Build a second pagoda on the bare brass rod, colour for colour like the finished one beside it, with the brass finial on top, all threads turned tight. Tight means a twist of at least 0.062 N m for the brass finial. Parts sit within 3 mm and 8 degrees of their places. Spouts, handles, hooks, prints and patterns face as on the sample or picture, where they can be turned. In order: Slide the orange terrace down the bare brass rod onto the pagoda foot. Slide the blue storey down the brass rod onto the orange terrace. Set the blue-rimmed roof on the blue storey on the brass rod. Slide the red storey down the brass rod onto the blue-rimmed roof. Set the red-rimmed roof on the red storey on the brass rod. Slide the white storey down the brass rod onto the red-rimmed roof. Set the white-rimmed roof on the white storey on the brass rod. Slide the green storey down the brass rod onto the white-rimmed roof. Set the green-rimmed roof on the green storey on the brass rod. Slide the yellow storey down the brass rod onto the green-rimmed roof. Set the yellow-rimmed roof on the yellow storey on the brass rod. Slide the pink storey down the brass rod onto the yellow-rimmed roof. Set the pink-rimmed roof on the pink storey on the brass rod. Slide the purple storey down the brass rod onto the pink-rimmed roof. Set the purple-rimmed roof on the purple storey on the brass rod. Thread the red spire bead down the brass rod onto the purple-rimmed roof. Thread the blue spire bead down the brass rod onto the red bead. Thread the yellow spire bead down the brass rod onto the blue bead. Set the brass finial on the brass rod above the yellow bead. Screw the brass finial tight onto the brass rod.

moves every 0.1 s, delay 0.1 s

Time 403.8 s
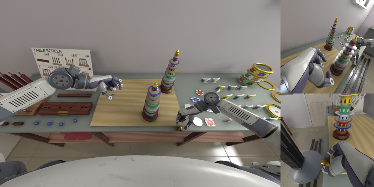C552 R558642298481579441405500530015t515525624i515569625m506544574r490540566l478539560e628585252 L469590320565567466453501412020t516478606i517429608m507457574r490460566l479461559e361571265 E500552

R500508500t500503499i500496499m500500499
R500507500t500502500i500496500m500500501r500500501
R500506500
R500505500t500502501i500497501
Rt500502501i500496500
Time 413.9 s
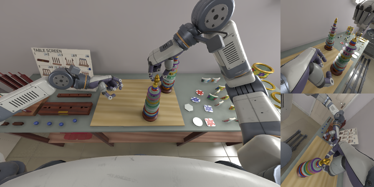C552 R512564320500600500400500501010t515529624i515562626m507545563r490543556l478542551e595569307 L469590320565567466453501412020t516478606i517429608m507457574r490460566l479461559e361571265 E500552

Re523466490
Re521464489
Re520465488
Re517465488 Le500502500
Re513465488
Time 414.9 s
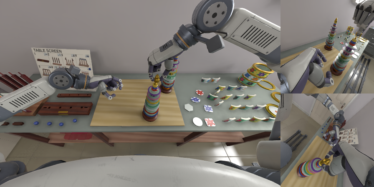C552 R512564320500600500400500500010t515529624i515562626m507545563r490543556l478542551e610538296 L469590320565567466453500412020t516478606i517429608m507457574r490460566l479461559e361571265 E500552

Re502476490
hold
hold
hold
R499503501
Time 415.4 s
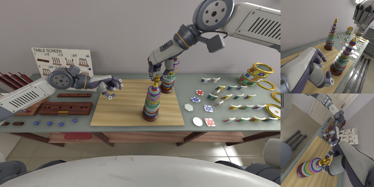C552 R512564320500600500400500500010t515529624i515562626m507545563r490543556l478542551e611528292 L469590320565567466453501412020t516478606i517429608m507457574r490460566l479461559e361571265 E500552

R498506502
R498509501
R499509501
R500509500
R500507500
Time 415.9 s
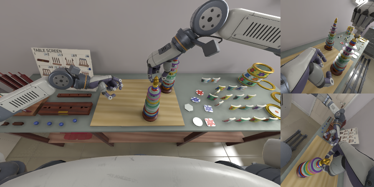C552 R511567320500600500400500500010t515529624i515561626m507545563r490543556l478542551e611530293 L469590320565567466453501412020t516478606i517429608m507457574r490460566l479461559e361571265 E500552

R500505500
hold
hold
R500501500499509500500t502513497i502488496e503493494 L503504502499502499500t499510505i498489506
R500501501499519500500 L507508504498504498500t499513510i499488509
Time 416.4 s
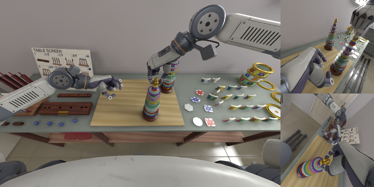C552 R511569320500600500400500501010t515528624i515561625m507545563r490543556l478542551e611530293 L469590320565567466453501412021t516478606i517428608m507457574r490460566l479461559e361571265 E500552

R500501501500532500500i502489496 L513514508497506497500t499510508i499490507
R500502500500541500500t502512497e503472482 L518518511497507496500t499504504i500495504
R500502500500547500500t501512497 L523524514496509495500t498502502
R500502500500547499500 L526528516495511494500t500502502
R500502500500548499500e481463496 L528529518495512493500
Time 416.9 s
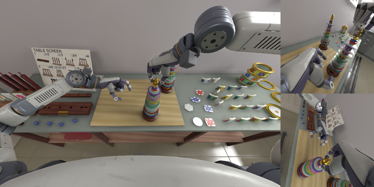C552 R511569320500600500419500558010t516528624i516561625m507545563r490543556l478542551e612520286 L477598325565561454442499418040t514491616i515415618m507457574r490460566l479461559e368580273 E500552

R501502501500550499500 L527528516495511493500t501500500
R501502500500553499500 L524525514496510494500
R501502500500556499500e450459510 L518518510497507496500
R501502500500557499500 L511511507499504498500
R501501500500558499500 L505505503
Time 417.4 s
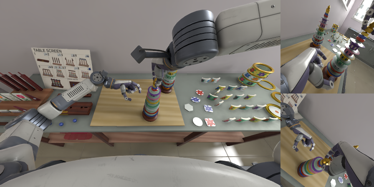C552 R511569321499600499492501600010t516529624i516562625m507545563r490543556l478542551e598502287 L489609331561550439429500429041t515491617i515414618m507457574r490460566l479461559e383594285 E500552

R501501499500554498500e440473508 L501502501500500500500
R500501499500543498500
R500501499500530498500 L500500500
R501501499500516499500 L501500500500500500500
hold
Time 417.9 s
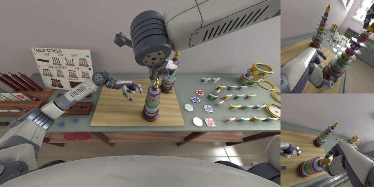C552 R512569321500600500560500580010t515529624i516562625m507545563r490543556l478542551e574490291 L490610331561550439429500430041t515491617i515414618m507457574r490460566l479461559e386595286 E500552

R500501499 L500500500
hold
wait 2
R501500499t501508498i501492498
R501499498499499500500t500502500i500498500
R501499498499492500500t500499500i500501500
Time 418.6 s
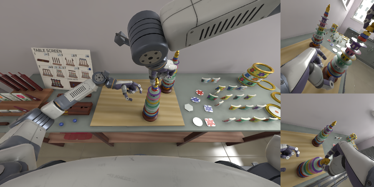C552 R512569320500600501562500578010t516529624i516562625m507545563r490543556l478542551e572490291 L490610331561550439429500430041t515491617i515414618m507457574r490460566l479461559e385595286 E500552

R501500499500481500500t500497500i500503500
R501501499500466500500t499495500i500504500e534511495
R500500499500453501500t500496500
R500500500500446501500t500498500e557528492
R500500500500444501500i500502500m500499502r500499501l500499501
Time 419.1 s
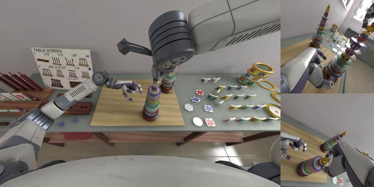C552 R512569320500600500526500597017t516524624i515567626m507545563r490543556l478542551e585494289 L490610331561550439429500430041t515491617i515414618m507457574r490460566l479461559e386595286 E500552

R500500500500445501500m500499505r500498504l501498504
R499500500500447501500t499500500m500500506r500499503l500499503e546540490
R499500500500449501500m500500506r500499506l501499505
R499499500500450501500m499500506
R499499500500450501500m499499504r500499505l501499504e519548510
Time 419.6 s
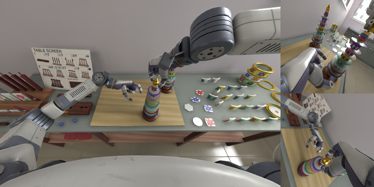C552 R512569320501600500433501574018t515524624i515569626m507544570r490541562l478540556e608512285 L490610331561550439429500430041t515491617i515414618m507457574r490460566l479461559e385595286 E500552

R500500501500450501500m500500503e508557521
R500501501500448501500r500500502l500500502e499553525
R501500501500446501500m500500501
R500499499500445501500r500500501
R499499499500444500500
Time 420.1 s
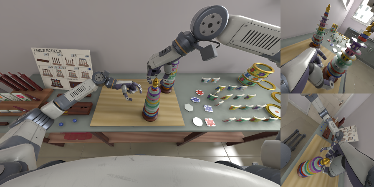C552 R512569320500600500400500496018t515524624i516569626m506544574r490541565l478539559e611534293 L490610331561550439429500430041t515491617i515414618m507457574r490460566l479461559e385595285 E500552

R499500499501444500500e466513531
R500500500500444500500
R500501500500444500500e459501527 L500500500
R500500500500444500500e456496525
R500500500500450500500t500505500i500494500
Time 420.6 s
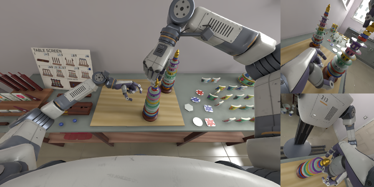C552 R512569319500600500445500417018t515524624i516569626m506543574r490540566l478539559e595541308 L490610331561550438429500430041t515491617i515414618m507457574r490460566l479461559e385595286 E500552

R500500500500461500500
R500501501500476500500t500505500i500494500e480498508
R500500500501488500500t500503499i500497499
R500500500501500499500t500507498i500494498m500500498r500500498l501500498
R500500499501511499500t500510497i501491496m500500497r500500497
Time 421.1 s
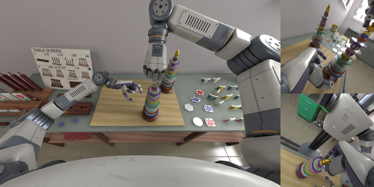C552 R512569320499600499490499401011t516527625i516563626m506543574r490540566l478539559e582540314 L490610331561550438429500430041t515491617i515414618m507457574r490460566l479461559e385595285 E500552

R500500500500525499500i501492497m500500497r500500497l501500497
R500499499500540500500t501512497i502491497m500500497r500500497
R500499499500551500500i501491498m500500497r500500497l501500498e542497478
R500499499500555500500m500500497r500500497l501500498
R500500500500556500500m500500497r500500497l500500498e544490469
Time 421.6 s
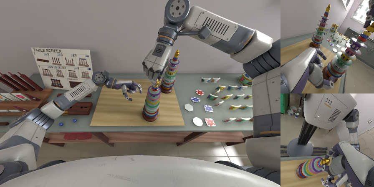C552 R512569319501600500437500422009t515528624i516562625m506544569r490540561l479539556e593540309 L490610331561550439429500430041t515491617i515414618m507457574r490460566l479461559e385595285 E500552

R500500500500556500500
R500500500501555500500m500500497r500501497l500500498
R500500500501556500500
R500500500501556500500m500500497l500501498e521476471
R500500500500553500500
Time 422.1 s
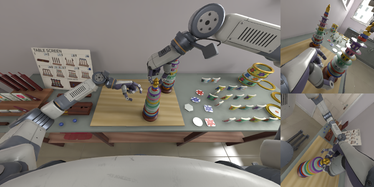C552 R512569320500600500400500505009t515529624i515562625m506544565r490541557l479540552e610534295 L490610331561550439429500430041t515491617i515414618m507457574r490460566l479461559e385595286 E500552

R500501500500552500500m500501498r500501499l500501499
R501501500500551499500
R501501500501551499500e485465498
R501501500501553499500t502510498r499501499l500501499
R501501500501555499500
